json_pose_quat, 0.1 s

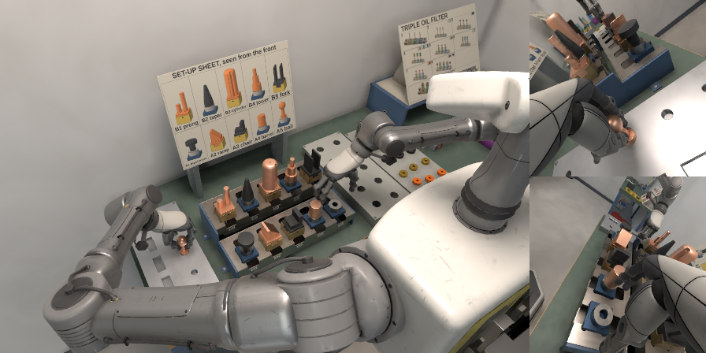R 476 -160 115, -3 0 -100, 19 98 0, 91, tips 10 -3 134, 26 105 136, 7 105 136, -11 43 71. L 595 303 39, 0 -1 -100, 0 100 -1, 6, tips 17 -39 133, 25 -61 135, 6 -61 134, -11 -44 64. Base. Camera -81 415 975, 61 -35 -71, -50 -86 0
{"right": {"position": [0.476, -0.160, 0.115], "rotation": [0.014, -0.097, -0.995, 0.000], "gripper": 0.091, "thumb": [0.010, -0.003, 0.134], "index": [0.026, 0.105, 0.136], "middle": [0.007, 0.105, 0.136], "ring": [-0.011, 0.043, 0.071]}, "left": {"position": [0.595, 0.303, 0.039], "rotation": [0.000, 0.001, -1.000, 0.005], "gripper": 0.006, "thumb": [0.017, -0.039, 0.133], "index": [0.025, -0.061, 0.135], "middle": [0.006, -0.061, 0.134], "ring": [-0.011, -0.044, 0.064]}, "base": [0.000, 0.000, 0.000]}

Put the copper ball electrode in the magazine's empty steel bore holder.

{"right": {"position": [0.476, -0.160, 0.136], "rotation": [0.016, -0.097, -0.995, -0.001], "gripper": 0.104, "thumb": [0.009, -0.011, 0.133], "index": [0.025, 0.110, 0.135], "middle": [0.007, 0.113, 0.136], "ring": [-0.011, 0.044, 0.071]}, "left": {"position": [0.596, 0.303, 0.045], "gripper": 0.000, "thumb": [0.017, -0.053, 0.128], "index": [0.024, -0.054, 0.132], "middle": [0.006, -0.055, 0.131], "ring": [-0.011, -0.045, 0.061]}}
